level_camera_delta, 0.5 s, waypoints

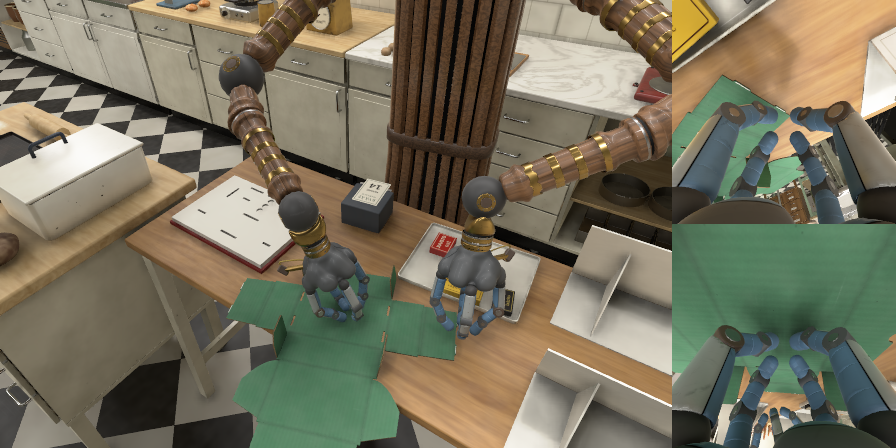R 5 838 683, 35 92 -15, 81 -22 55, 28, tips 0 -23 178, 23 1 178, 0 24 179, -25 0 179. L 244 799 603, -9 93 -36, 97 -1 -25, 30, tips 0 25 179, 25 0 179, 0 -25 179, -25 0 179. Base. Camera 863, -2 65 76, 100 3 0

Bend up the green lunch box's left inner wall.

R500507502500500500504t500496503i505498503m500500500r500500500 L505523495500501500501t500501500i500500500m500499500r500500500 B500500501
